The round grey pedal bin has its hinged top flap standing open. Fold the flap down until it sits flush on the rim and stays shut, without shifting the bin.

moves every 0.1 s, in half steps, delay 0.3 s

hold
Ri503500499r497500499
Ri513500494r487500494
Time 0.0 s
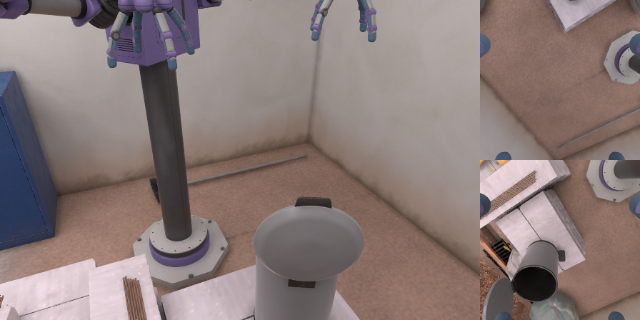C531 R444555479500600500581500559195t500390679i609500679m500609679r391500679 L577548525500600500419500441196t500610679i610500679m500390679r390500679

Ri523500489r477500489
Ri526500486r474500486
Ri522500486r478500486
Ri515500489r485500489
hold
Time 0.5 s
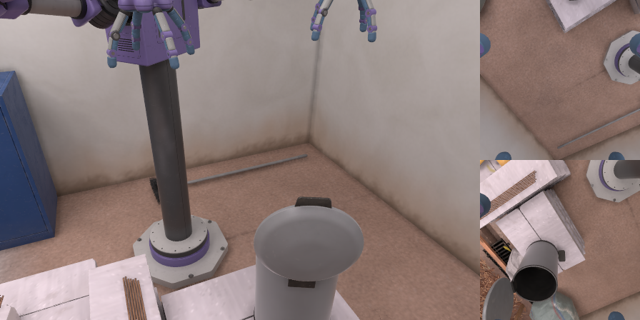C531 R444555480500600500581500559195t500390679i626500672m500609679r374500672 L577548525500600500419500441196t500610679i610500679m500390679r390500679

Ri504500496r496500496
Rt500501500m500499500
R515504490503494495500t500512500m500488500
R539508473509486487500
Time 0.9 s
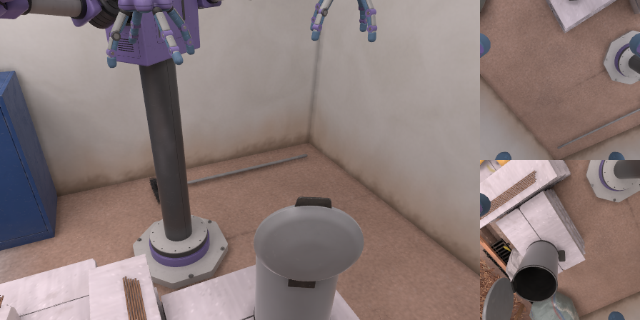C531 R444555480500600500581500559195t500390679i644500659m500609679r356500659 L577548525500600500419500441196t500610679i610500679m500390679r390500679

R563514454514478478500t500510500m500489500
R577520444518472471500t500506499m500490499
R580522443515472467500t500505500m500489500
R572518450512476468500t500506500m500489500
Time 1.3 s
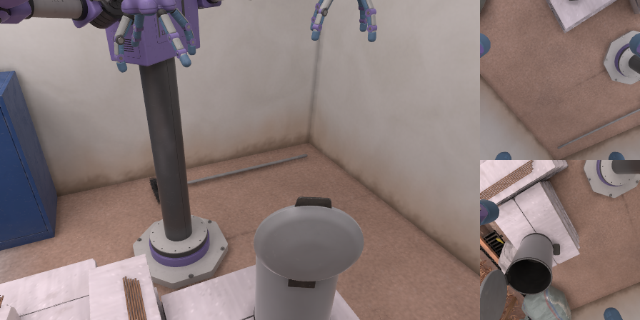C531 R449556476506600505576492564177t500402679i642500661m500598679r358500661 L578548525500600500419500441196t500610679i610500679m500390679r390500679

R562516456509480471500t500507500m500488500
R559516457507482470500t500508500m500489500
R569520451508480464500t500508500m500489500
R582526439508476455500t500508500m500490500
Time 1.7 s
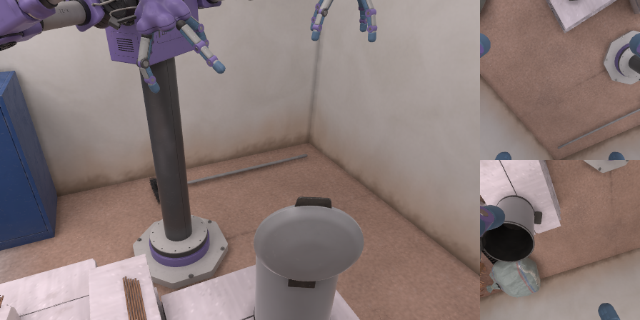C531 R465560465525595519558470575157t500409679i642500662m500585679r358500662 L577548525500600500419500441196t500610679i610500679m500390679r390500679

R593532431507476447500t500508500m500495500
R595534428506478442500t500508500m500496500
R590534432501482439500t500508500
R584534436497488437500t500498500m500497500
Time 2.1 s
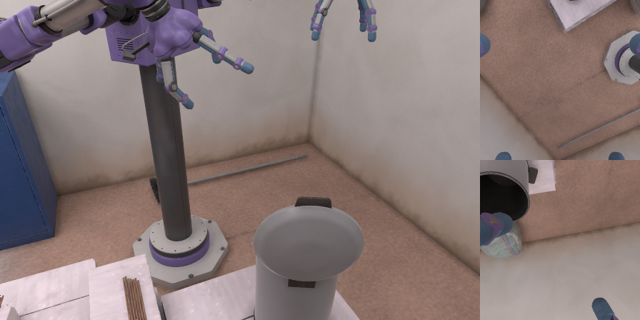C531 R480565455546583531534452581133t500419679i642500662m500572679r358500662 L578548525500600500419500441196t500610679i610500679m500390679r390500679

R577530439495494436500t500506499i502500498m500485498r498500498
R571528443493502435500t500501500i504500496m500499500r496500496
R563526450492510434500t500513499i503500498m500487498r497500498
R557522453491518436500t500502501m500507501
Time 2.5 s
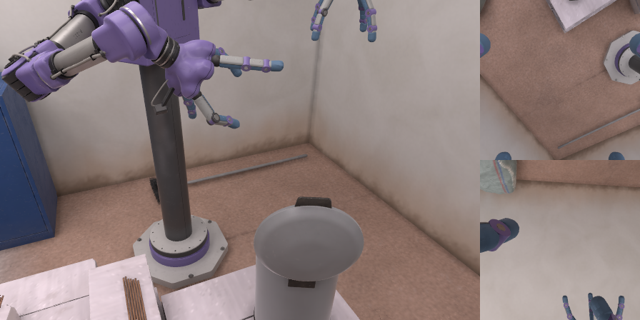C531 R499571441572557539500443582125t500425679i641500662m500569679r359500662 L578548525500600500419500441196t500610679i610500679m500390679r390500679

R550518456491528441500i505500496r495500496
R546516461493536444500t500497500
R538514466497544451500i502500498m500504500r498500498
R532510469499550459500
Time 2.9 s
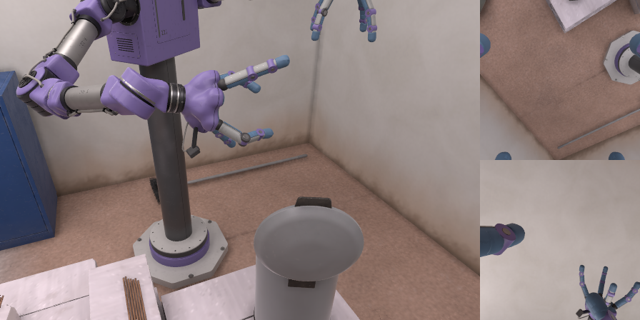C531 R513575431593521531482453586111t500433679i643500660m500563679r357500660 L577548525500600500419500441196t500610679i610500679m500390679r390500679

R527506476501552469500i502500498r498500498
R520504479503554477500i503500497r497500497
R515502485504550484500
R508502493504532493500i504500496
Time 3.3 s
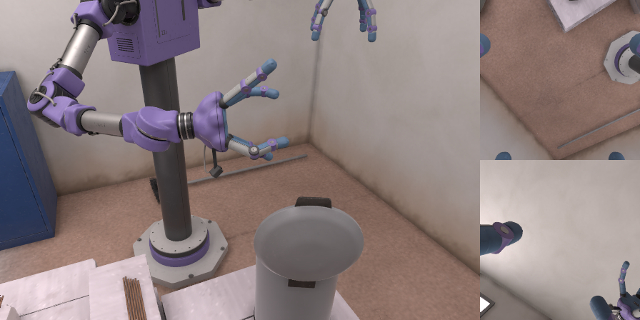C531 R521576423599490501495460592119t500431679i643500660m500569679r357500660 L577548525500600500419500441196t500610679i610500679m500390679r390500679

R504500497503516499500r496500496
R501498498502510501500
R502500501502510501500
R502502501502510501500
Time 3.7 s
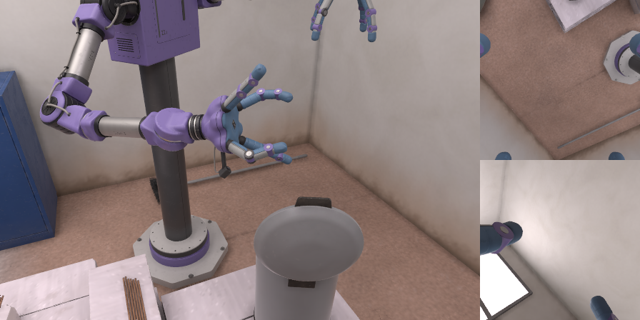C531 R523577419595482473517458589119t500431679i643500660m500570679r357500660 L577548525500600500419500441196t500610679i610500679m500390679r390500679

R500500500502508501500
R499494497503508499500
R497492496501510498500
R499496497501510498500
